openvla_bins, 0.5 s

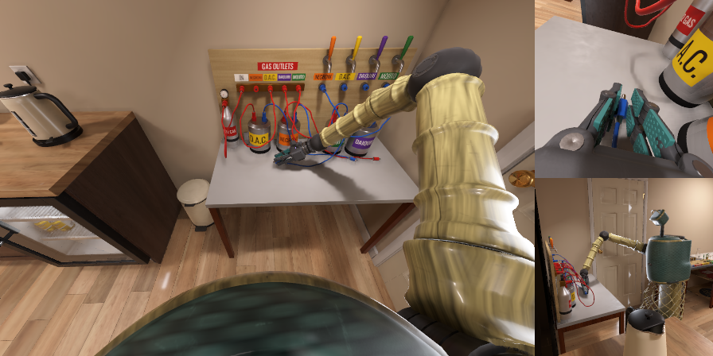R 64 -101 970, -81 30 50, 15 -72 68, 19. Base. Camera 687, 0 -69 -72

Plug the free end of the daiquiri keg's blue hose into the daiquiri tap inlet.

169 129 53 155 164 140 0 128 128 128
